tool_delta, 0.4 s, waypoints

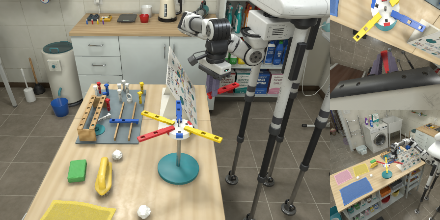R 162 533 892, -1 100 0, -56 0 83, 17. Base. Camera 1741, 0 57 82, 100 1 0

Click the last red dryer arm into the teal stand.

R500501500500500500483 B512518488
